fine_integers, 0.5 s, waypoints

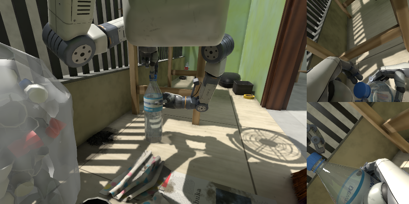R 155 -219 209, 68 74 0, 74 -68 1, 77, tips 15 2 125, 21 93 126, 4 94 125, -12 93 122, -28 94 108. L 154 -220 325, 0 1 -100, -27 96 1, 37, tips 15 -21 124, 24 -72 125, 7 -73 125, -10 -40 66, -22 -39 60. Camera -92 381 427, 36 -87 -33, -93 -38 -1
15499,-21878,20876,-17346,-7676,-17329,7662,1516,160,12479,2115,9285,12621,402,9359,12532,-1239,9268,12164,-2779,9359,10754,15426,-22000,32532,4222,-31119,-101,3660,1512,-2105,12448,2381,-7244,12513,666,-7285,12549,-1018,-3990,6611,-2161,-3924,5957

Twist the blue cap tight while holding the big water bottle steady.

15505,-21900,20875,-17347,-7672,-17323,6165,1419,1569,12573,2106,8690,12689,401,9241,12534,-1222,8958,12177,-2749,9247,10824,15562,-22023,32296,4209,-31125,-119,1093,1706,-4627,11754,2233,-6012,12282,556,-5920,12162,-1018,-3990,6311,-2061,-3924,5757
